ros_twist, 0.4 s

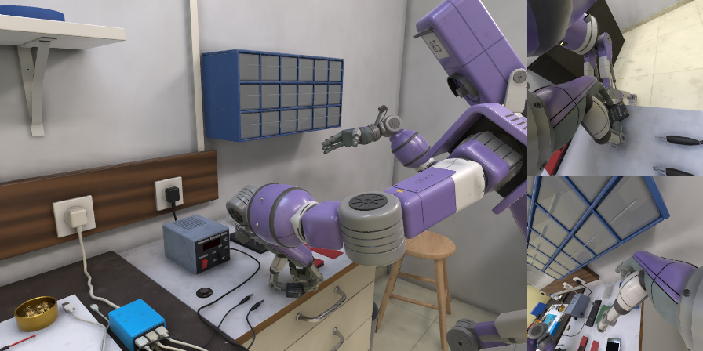R 592 -75 985, -10 95 -29, 99 7 -11, 96, tips 15 -12 123, 21 106 124, 4 106 125, -13 107 122. L 365 436 741, 0 0 -100, 79 62 0, 23, tips 16 -21 106, 16 -73 108, 6 -43 74, -10 -40 66. Camera -75 975 1180, 68 -69 -24, -71 -70 -1

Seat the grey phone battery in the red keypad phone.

right_twist: {linear: {x: 0.000, y: 0.000, z: 0.000}, angular: {x: 0.00, y: 0.00, z: 0.00}}
right_gripper: {position: 0.096}
right_thumb: {thumb_x: 0.000, thumb_y: 0.000, thumb_z: 0.000}
right_index: {index_x: 0.000, index_y: 0.000, index_z: 0.000}
right_middle: {middle_x: 0.000, middle_y: 0.000, middle_z: 0.000}
right_ring: {ring_x: 0.000, ring_y: 0.000, ring_z: 0.000}
left_twist: {linear: {x: 0.000, y: 0.000, z: 0.000}, angular: {x: 0.00, y: 0.00, z: 0.00}}
left_gripper: {position: 0.017}
left_thumb: {thumb_x: 0.002, thumb_y: -0.010, thumb_z: 0.000}
left_index: {index_x: 0.002, index_y: 0.013, index_z: 0.001}
left_middle: {middle_x: 0.000, middle_y: 0.000, middle_z: -0.005}
left_ring: {ring_x: 0.000, ring_y: 0.001, ring_z: -0.004}
